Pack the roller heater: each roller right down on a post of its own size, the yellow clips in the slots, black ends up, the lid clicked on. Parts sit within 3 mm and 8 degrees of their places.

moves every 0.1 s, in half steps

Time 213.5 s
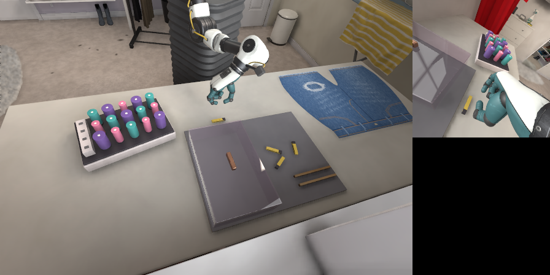C555 R522634383504598483404499474011t517528607i517565608m506543574r490540566l478539559e503603464

hold
hold
hold
hold
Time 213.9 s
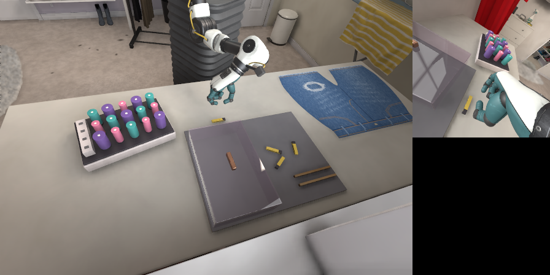C555 R522634383504598483404500474011t517528607i517565608m506543574r490540566l478539559e503603464

hold
R503514497
R502532491
R503550487
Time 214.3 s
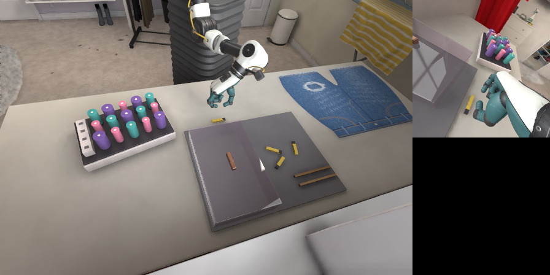C555 R523638381504599483404499474011t517528607i517565608m506543574r490540566l478539559e503603464

R503552484
R504556483
R505554485
R503546487
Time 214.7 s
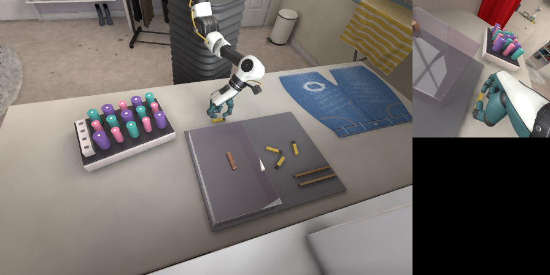C555 R523650378504599483403499474011t517528607i517565608m506543574r490540566l478539559e505602463

R503538490500498497500
R502534494
R499532502
R494520519
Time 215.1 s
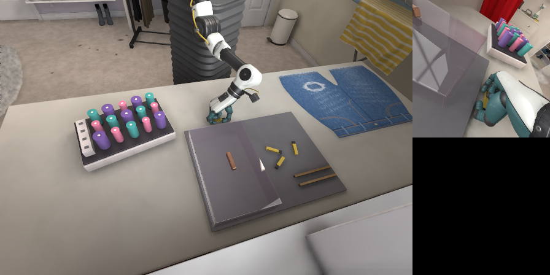C555 R524657377505598483404501473011t517528607i517565608m506543574r490540566l478539559e506600462

R491508535
R490498542
R492496538
R493496523
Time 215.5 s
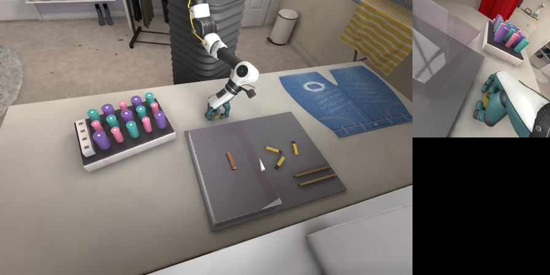C555 R522657383505598483404501473011t517528607i517565608m506543574r490540566l478539559e503604467

hold
hold
hold
hold
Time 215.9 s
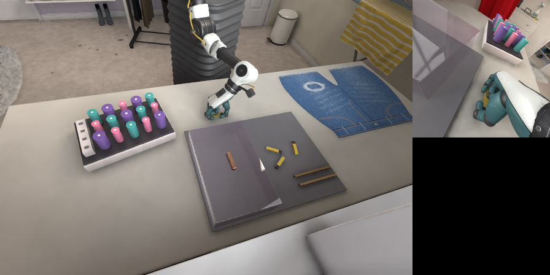C555 R522658384505598483404501473011t517528607i517565608m506543574r490540566l478539559e502605468

R500480500
R497468500502498501500
R476464503516486503500
R454474511531470503500
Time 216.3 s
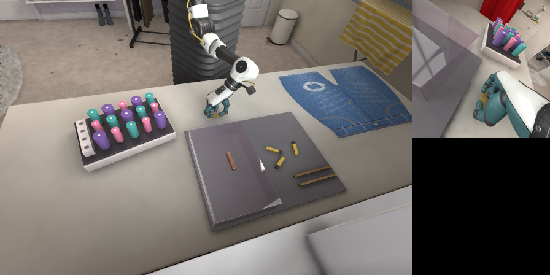C555 R519653384505599489405501468011t517528607i517565608m506543574r490540566l478539559e501605467

R440480512543456502500
R440484512547448501500
R446486511545444499500
R451486511542442497500
